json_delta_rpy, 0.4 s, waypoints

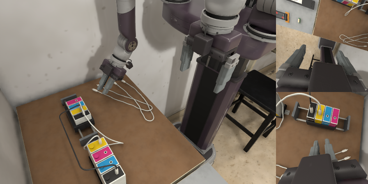R 448 -182 112, 57 -3 -82, 25 -94 21, 20. L 353 188 373, 0 0 -100, 1 -100 0, 94. Camera 709 386 662, -46 -57 -68, -79 61 1

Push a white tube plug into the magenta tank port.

{"right": {"position": {"x": -53.1, "y": -21.0, "z": -10.3}, "rotation": {"roll": -0.9, "pitch": 25.1, "yaw": 12.5}}, "left": {"position": {"x": -0.2, "y": 0.5, "z": 0.0}, "rotation": {"roll": 0.2, "pitch": 0.2, "yaw": -0.6}}}
